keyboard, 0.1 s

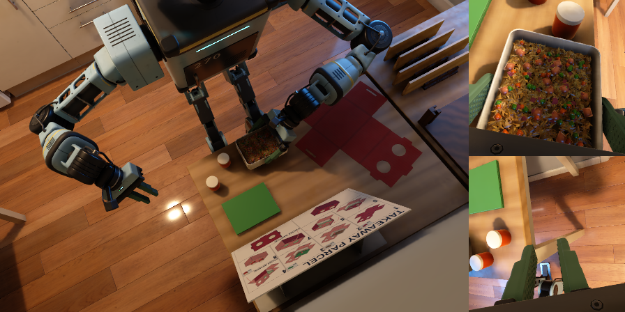R -350 894 267, 47 87 -12, -78 35 -52, 24. L -28 1002 462, -67 67 -32, -43 0 90, 110. Base. Camera 1038, -10 91 39, 99 11 0

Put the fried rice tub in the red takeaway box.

L> x9
